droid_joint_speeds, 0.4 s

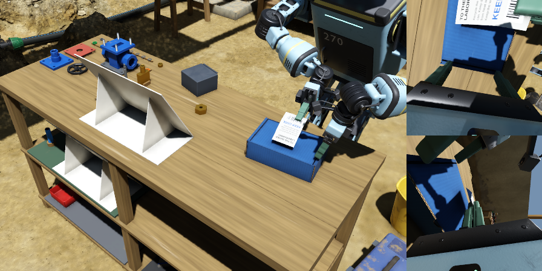R joints 114 -7 -107 81 12 -67 12, 621 168 144, 92 29 -26, 25 8 96, 0. L joints 108 41 -76 70 91 -87 -45, 626 281 103, 7 -23 -97, -96 -29 0, 96. Torso joints 420. Base. Camera 1562 735 924, -52 -58 -63, -74 67 1

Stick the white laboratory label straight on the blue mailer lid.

[-0.14, 0.01, -0.07, -0.02, -0.16, 0.00, 0.08, 1.00, -0.08, -0.02, -0.01, -0.01, -0.04, 0.07, -0.02, 0.13, 0.000, 0.000, 0.000, 0.000]
